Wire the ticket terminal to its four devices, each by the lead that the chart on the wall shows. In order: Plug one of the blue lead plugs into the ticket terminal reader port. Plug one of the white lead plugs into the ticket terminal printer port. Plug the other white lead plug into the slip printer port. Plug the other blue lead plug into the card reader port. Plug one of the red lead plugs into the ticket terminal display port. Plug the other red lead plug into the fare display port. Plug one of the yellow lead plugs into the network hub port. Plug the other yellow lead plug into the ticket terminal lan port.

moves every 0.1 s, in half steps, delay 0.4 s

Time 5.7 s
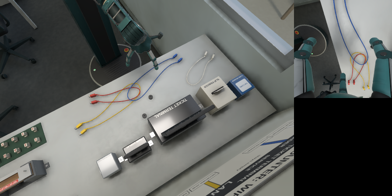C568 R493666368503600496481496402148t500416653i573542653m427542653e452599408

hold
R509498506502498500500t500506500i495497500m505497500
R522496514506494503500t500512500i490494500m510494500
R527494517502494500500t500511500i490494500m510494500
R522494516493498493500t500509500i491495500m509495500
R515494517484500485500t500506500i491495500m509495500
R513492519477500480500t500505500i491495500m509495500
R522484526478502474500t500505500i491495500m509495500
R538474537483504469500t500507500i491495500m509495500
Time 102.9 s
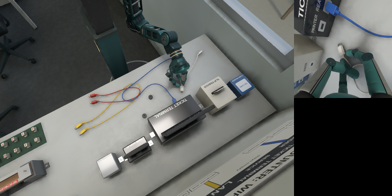C568 R542690343519587456464548580027t500529606i516509653m484509652e481665430

R492466531
R493468529
R496476522
R498488512500500498500
R499496504
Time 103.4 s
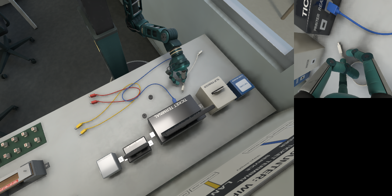C568 R541686347520587455464549580027t500529606i516509653m484509652e480665432

hold
hold
R506496501493496505500
R510492502486492510500
R510488502481490515500
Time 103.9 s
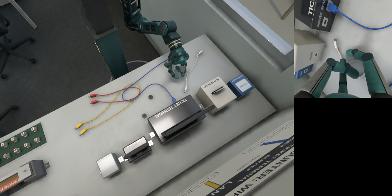C568 R540682351520587455465549580027t500529606i516509653m484509652e478665433

R510486502477488516500
R509486504474488518500
R508486503472488519500
R506484503472488519500
R506484503474488520500
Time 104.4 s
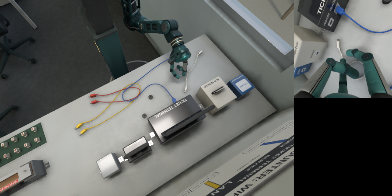C568 R542679351516582445454555570027t500529606i516509653m484509652e477665433

R506484501474488520500
R506484501474488520500
R506484503472488521500
R506484503472488521500
R504486503474490522500
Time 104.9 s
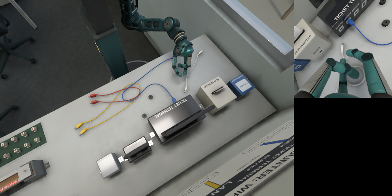C568 R544675351508568427437560549027t500529606i516509653m484509652e474665434

R504486503474490520500
R504484501474490520500
R506486501474490522500
R506486501474492522500
R504486503474492522500
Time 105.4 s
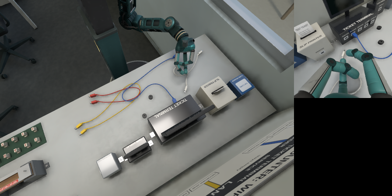C568 R545670351505549413421555527027t500529606i516509653m484509652e470664435

R504486503473492524500
R504486501471492523500
R504486501474492522500
R504486501474494522500
R504486501473494524500
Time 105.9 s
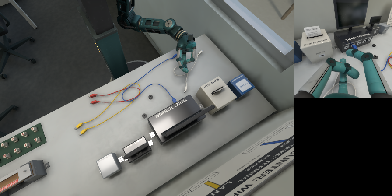C568 R546665352504527404409541508027t500529606i516509653m484509652e468664436

R504486501473494524500
R504486501473494524500
R502488500475496524500
R502486500475496524500
R504486501475496526500
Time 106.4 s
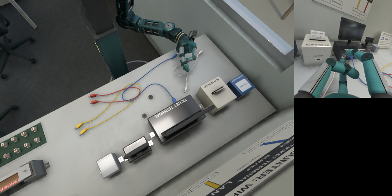C568 R548661352507503400402521494027t500529606i516509653m484509652e467664437

R504488501475498526500
R504488501475498526500
R502488500475498526500
R502488500475498526500
R504488501475498526500
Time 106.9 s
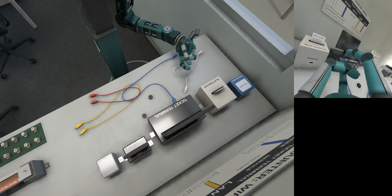C568 R549657352512482402401495488027t500529606i516509653m484509652e466663438

R504490501477498526500
R502490498477498526500
R502488498475498526500
R502490500475500524500
R504490501475500524500
